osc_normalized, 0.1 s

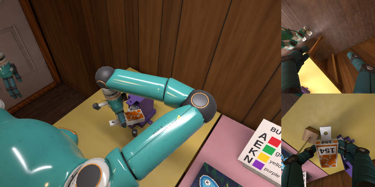R 356 -103 189, 10 -10 -99, 66 75 -1, 50, tips 0 -36 145, 12 30 146, -12 31 146. L 281 459 170, 3 -4 -100, 68 73 -1, 102, tips 0 60 146, 12 -59 147, -12 -59 147. Base. Camera -24 -402 832, 61 34 -72, 48 -88 0

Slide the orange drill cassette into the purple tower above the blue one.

[-0.006, 0.042, -0.034, -0.021, -0.037, 0.201, 0.45, 0.000, 0.000, 0.000, 0.000, 0.000, 0.000, 0.000, 0.000, 0.000, 0.000, 0.000, 0.000, 0.000, 0.000, 0.000, -0.63, 0.000, 0.000, 0.000, 0.000, 0.000, 0.000, 0.000, 0.000, 0.000, 0.000, 0.000, 0.000]
